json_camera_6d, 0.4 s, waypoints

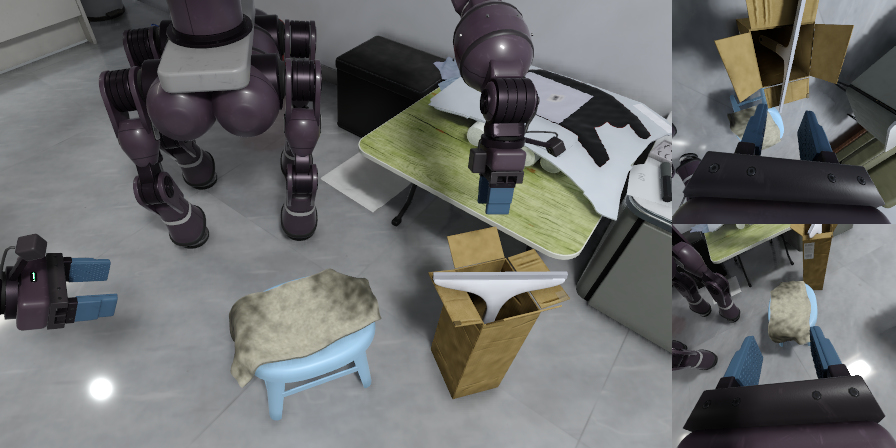R -341 93 665, 79 2 61, 45 65 -61, 60. L 277 -39 799, 1 91 42, -2 42 -91, 40. Camera 1053, -1 -69 -72
{"right": {"position": [-0.341, 0.093, 0.665], "rotation": [0.407, -0.763, -0.503, 0.452, 0.647, -0.614], "gripper": 0.060}, "left": {"position": [0.277, -0.039, 0.799], "rotation": [1.000, 0.000, -0.017, -0.016, 0.416, -0.909], "gripper": 0.040}}

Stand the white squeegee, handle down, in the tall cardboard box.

{"right": {"position": [-0.341, 0.092, 0.665], "rotation": [0.408, -0.762, -0.503, 0.451, 0.647, -0.615], "gripper": 0.060}, "left": {"position": [0.276, -0.041, 0.798], "rotation": [1.000, 0.002, -0.016, -0.015, 0.416, -0.909], "gripper": 0.040}}
